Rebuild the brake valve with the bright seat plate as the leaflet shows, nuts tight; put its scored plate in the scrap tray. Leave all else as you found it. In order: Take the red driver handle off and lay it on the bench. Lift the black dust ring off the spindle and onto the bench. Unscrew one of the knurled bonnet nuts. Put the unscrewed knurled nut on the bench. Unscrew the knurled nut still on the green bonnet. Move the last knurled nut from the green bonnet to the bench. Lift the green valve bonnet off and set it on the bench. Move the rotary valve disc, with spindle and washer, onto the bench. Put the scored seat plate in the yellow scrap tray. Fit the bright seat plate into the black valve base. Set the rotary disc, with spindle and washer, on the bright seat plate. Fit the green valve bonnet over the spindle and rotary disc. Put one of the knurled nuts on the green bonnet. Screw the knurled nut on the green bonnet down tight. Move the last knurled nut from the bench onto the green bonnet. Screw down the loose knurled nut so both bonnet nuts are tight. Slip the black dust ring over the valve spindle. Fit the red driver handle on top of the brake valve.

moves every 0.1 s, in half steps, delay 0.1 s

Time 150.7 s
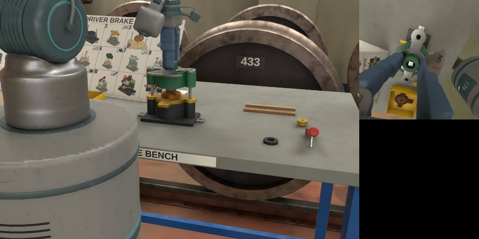C519 R492558530500600500472500404037e460425471

R498526499
R497516497
R497506497
hold
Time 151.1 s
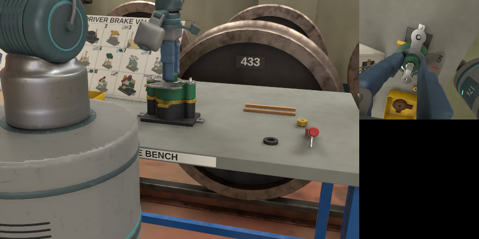C519 R492565530500600500472500404037e462428476

hold
R498492499
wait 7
R498498499500500500513
hold
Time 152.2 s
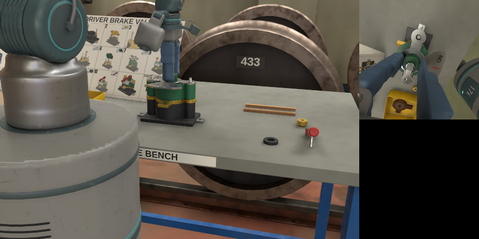C519 R492565530500600500472500404037e462428476

hold
hold
R497494497
R496480495502500499500
R498462494
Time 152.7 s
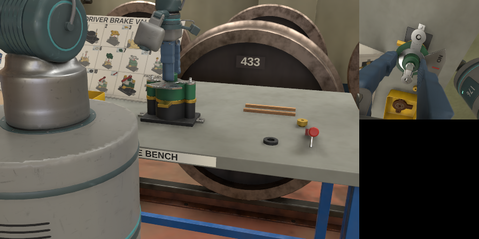C519 R492565530500600499472499404051e462428476

R498434494
R499418496
R503424497
R513448494500502500495
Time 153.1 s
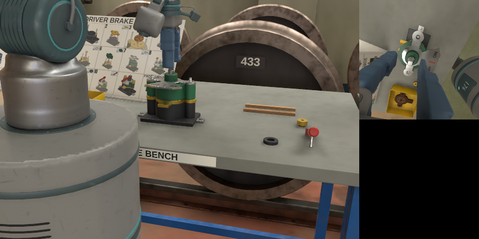C519 R492554529500600501472501404051e458424468

R534482494500504500500
R558508491500508500500
R582528488500512500500
R599534483500514500500
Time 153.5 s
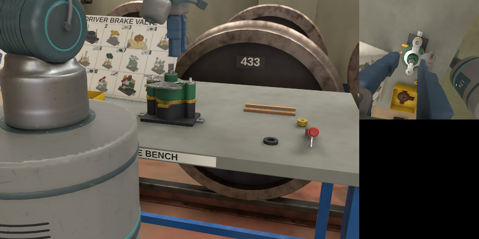C519 R498549528500600501469501405046e460423466

R605538480499514498500
R606538481499514498500
R607538482499514498500
R608538481501514497500
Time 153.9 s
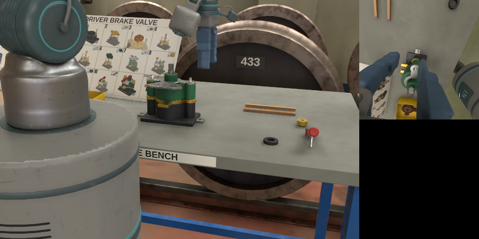C519 R519557526499600500460500408046e472430471

R608540481501514497500
R607538482501514497500
R607538484501514497500
R608538483500514496500
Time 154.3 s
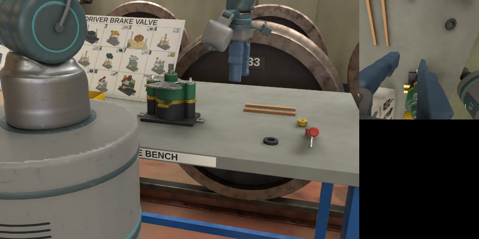C519 R541565522499600501451500413046e487439474

R608540483500514496500
R607538483501514497500
R608538482501514497500
R604538481501514497500
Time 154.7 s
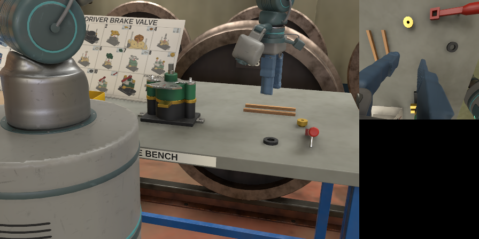C519 R563573519500600500443500418046e501451475

R591542486500512497500
R573544490500510497500
R543544493500506497500
R519538497
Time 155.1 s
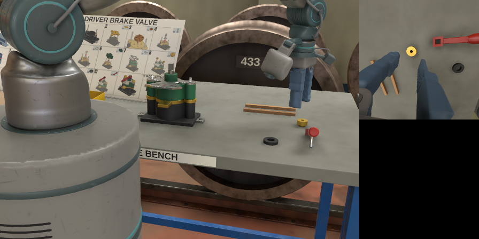C519 R582582517500600500436500423046e513466475

R503522500
hold
hold
R497500497
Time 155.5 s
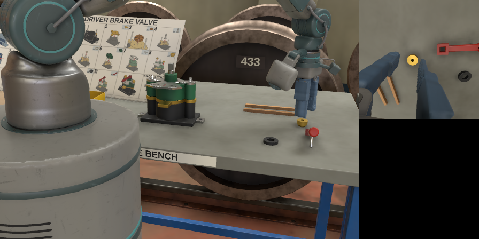C519 R585588516501600500435501424046e516471476

R496514498
R496528498
R497534500
R498528501
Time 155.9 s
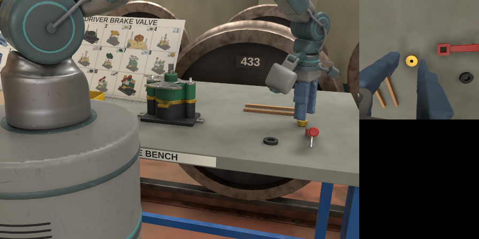C519 R585590516501600500435501424046e516472476

R500516503
R500506503
R501498502
hold
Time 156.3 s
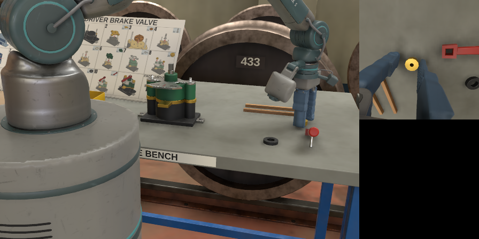C519 R585595517501600500435501424046e517476477

R499496498501500502500
R499496498501500502471
hold
hold
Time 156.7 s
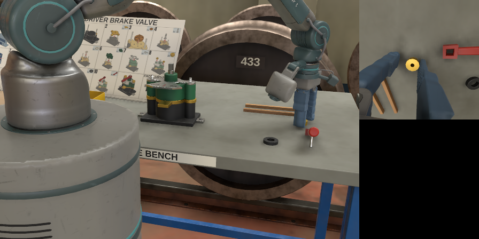C519 R585595517500600501435501424046e518476477

hold
R496494498
R493478498
R486458499500498500500
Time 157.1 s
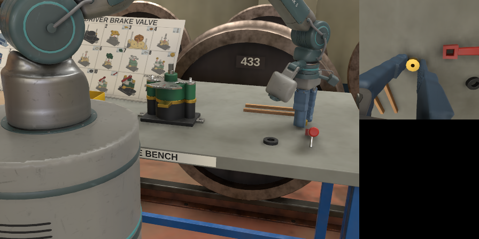C519 R585595517500600501435501424028e518476477

R463444503500492500500
R435444507500482500500
R411446510500476500500
R400448510500474500500
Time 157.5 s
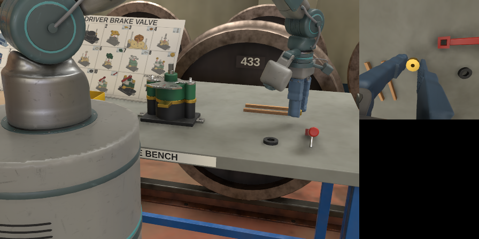C519 R579587518501600501440501420028e512466476

R394450511498472501500
R392448512498472501500
R391448513499472503500
R392448510499472503500
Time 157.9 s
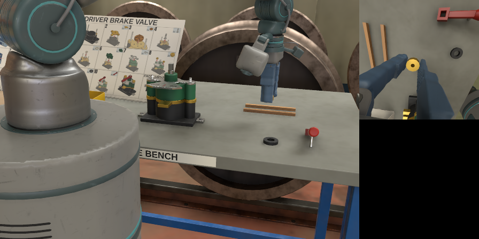C519 R558577521501600501456501410028e499450476

R392450511499472503500
R392450512499472503500
R393450512501472502500
R393450511501472502500
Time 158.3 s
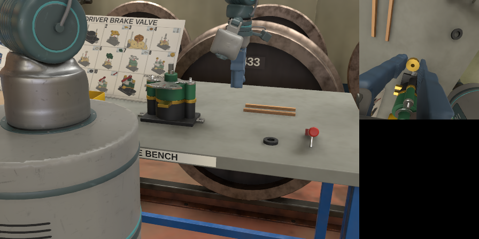C519 R537567523501600500475501403028e485438475

R394450511500472502500
R401454511498474502500
R418470508498478502500
R438490506500484502500
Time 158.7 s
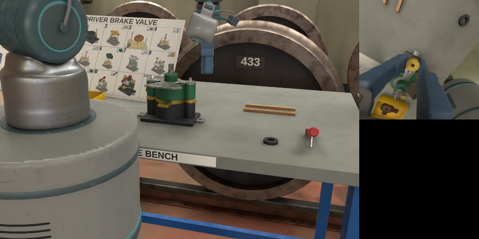C519 R516558525501600501494501400028e471429471

R462512505500490502500
R480526502
R494522500
hold
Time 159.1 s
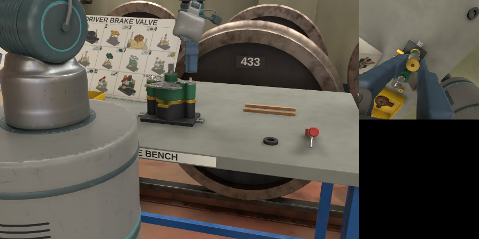C519 R507560527500600500502500400028e468428472

hold
hold
hold
R498506500
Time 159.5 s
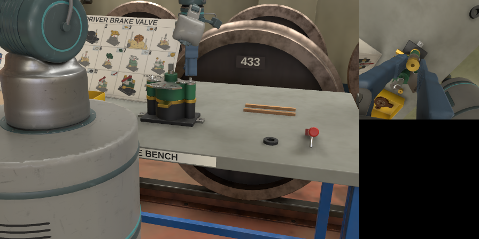C519 R507561526500600500502500400028e468429472

R498514498500500498500
R498518498
R496514498502506498500
R494504500502526500500
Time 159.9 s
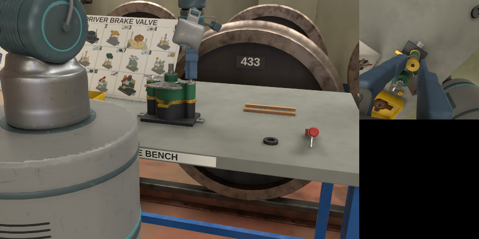C519 R507564527500600500502500400028e469430474

R490498500500552500500
R488498503500584502500
R485498504502606502500
R485498507503616501500
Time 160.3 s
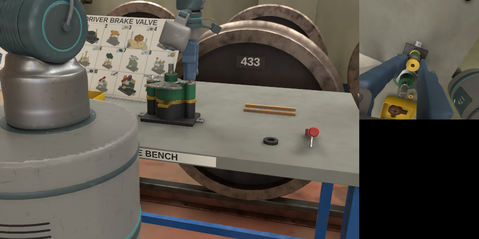C519 R506564527501600500469500405028e468430474

R487498510503618501500
R489498512503620500500
R492498514503620500500
R495498515503618499500
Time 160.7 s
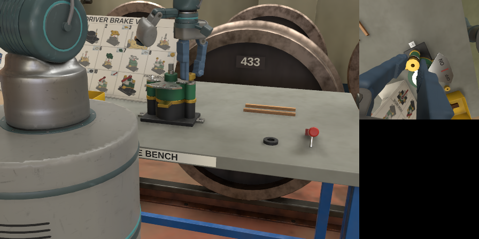C519 R504564529501600499409500459028e468430475

R499498516504618501500
R502498514504618500500
R505498513504618499500
R507498512502618499500
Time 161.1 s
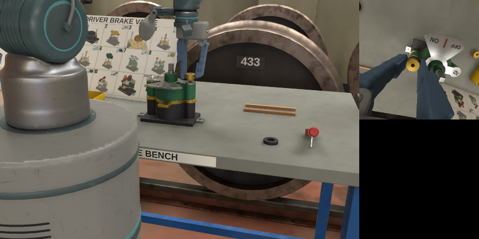C519 R504564531500600499408500540028e468431477

R510498510502620499500
R512498508501620499500
R513498505501618498500
R515498501501618498500
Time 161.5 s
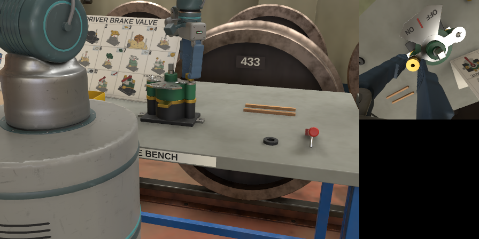C519 R506564533499600499469500595028e469432478

R514498498500618498500
R514498495500620498500
R512498492499620498500
R510498490499618498500
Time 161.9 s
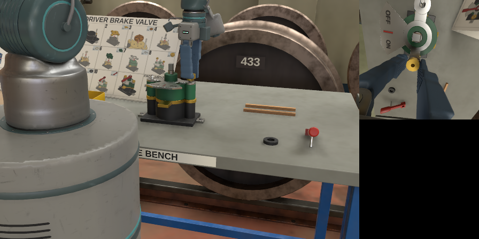C519 R509564533499600500550501587028e471433478

R508498488499618499500
R503498485500618500500
R500498485500616500500
R499498485500598500500
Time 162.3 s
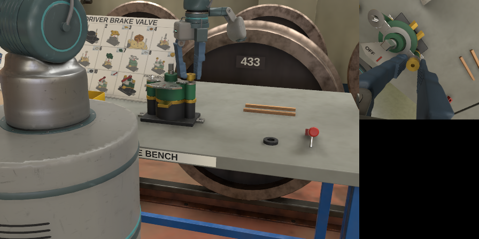C519 R511564531499600501598501521028e471432477

R498498490498576500510
R497498492498542500506
hold
R497498497500502500500
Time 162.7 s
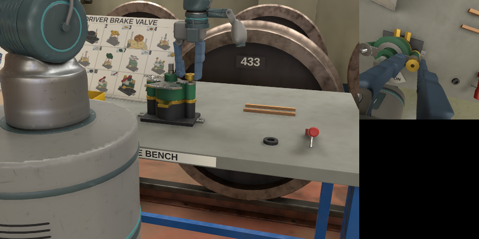C519 R511564529500600500595500467037e471432476

R496498499500496500500
R501496502500472500500
R504494505500444500500
R503496510500412500500
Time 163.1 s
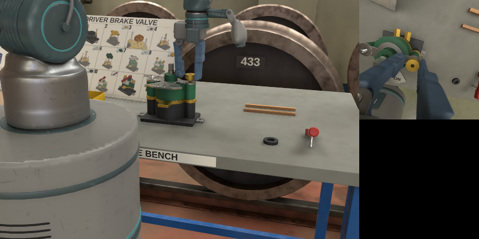C519 R511564529500600500596500473034e471432476

R500496514500390500500
R494498516500378500500
R488496516500374498500
R483498512501374498500
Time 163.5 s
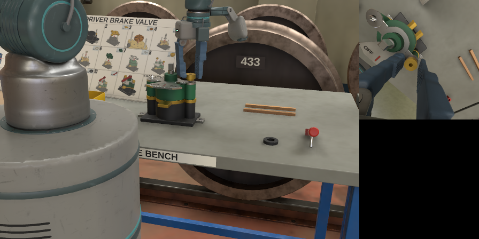C519 R511564532499600500591501542034e472433478

R483496509500376500500
R481498505500376500500
R480498501501376502500
R479498497501376502500
